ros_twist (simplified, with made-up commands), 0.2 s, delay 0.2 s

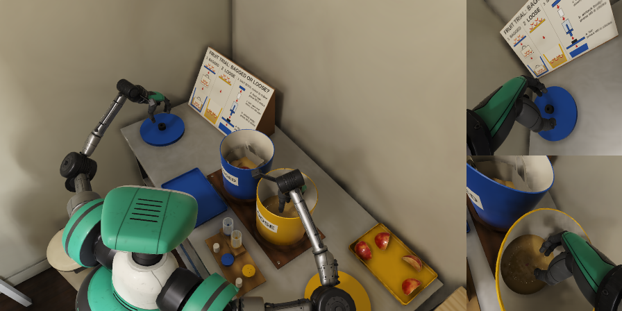R 536 -182 934, -19 -5 -98, 96 20 -19, 36, tips 16 20 124, 24 72 125, 7 71 125, -10 43 56, -22 42 51. L 626 455 933, 0 1 -100, -100 5 0, 60, tips 15 -9 124, 24 -84 125, 6 -84 125, -10 -40 66, -21 -40 59. Base. Camera -71 -400 1898, 54 37 -76, 57 -82 0

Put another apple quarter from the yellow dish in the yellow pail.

right_twist: {linear: {x: 0.042, y: -0.087, z: 0.207}, angular: {x: 0.01, y: -0.08, z: -0.57}}
right_gripper: {position: 0.050}
right_thumb: {thumb_x: 0.000, thumb_y: 0.000, thumb_z: 0.000}
right_index: {index_x: 0.000, index_y: 0.000, index_z: 0.000}
right_middle: {middle_x: 0.000, middle_y: 0.000, middle_z: 0.000}
right_ring: {ring_x: 0.000, ring_y: -0.002, ring_z: 0.007}
right_little: {little_x: -0.001, little_y: 0.003, little_z: 0.014}
left_twist: {linear: {x: 0.000, y: 0.000, z: 0.000}, angular: {x: 0.00, y: 0.00, z: 0.00}}
left_gripper: {position: 0.060}
left_thumb: {thumb_x: 0.000, thumb_y: 0.000, thumb_z: 0.000}
left_index: {index_x: 0.000, index_y: 0.000, index_z: 0.000}
left_middle: {middle_x: 0.000, middle_y: 0.000, middle_z: 0.000}
left_ring: {ring_x: 0.000, ring_y: 0.000, ring_z: 0.000}
left_little: {little_x: 0.000, little_y: 0.000, little_z: 0.000}
cmd_vel: {linear: {x: 0.000, y: 0.000}, angular: {z: 0.00}}
